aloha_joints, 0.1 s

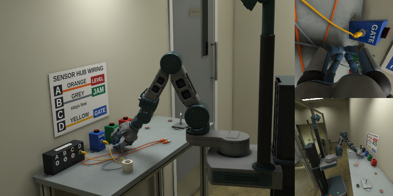R joints 7 -11 17 142 20 -21 72, 646 -99 31, 67 -28 -69, 18 -84 51, 12, tips 0 -16 157, 15 0 158, 0 15 157, -16 0 157. Torso joints 571. Base. Camera 34 1632 683, 24 -94 -22, -97 -24 -4
[0.116, -0.189, 0.300, 2.475, 0.353, -0.361, 1.250, 0.07, 0.000, -0.016, 0.157, 0.015, 0.000, 0.158, 0.000, 0.015, 0.157, -0.016, 0.000, 0.157, 0.571, 0.000, 0.000, 0.000]

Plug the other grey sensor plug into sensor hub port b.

[0.199, -0.215, 0.300, 2.457, 0.273, -0.369, 1.143, 0.08, 0.000, -0.015, 0.157, 0.015, 0.000, 0.158, 0.000, 0.015, 0.157, -0.016, 0.000, 0.158, 0.571, 0.000, 0.000, 0.000]
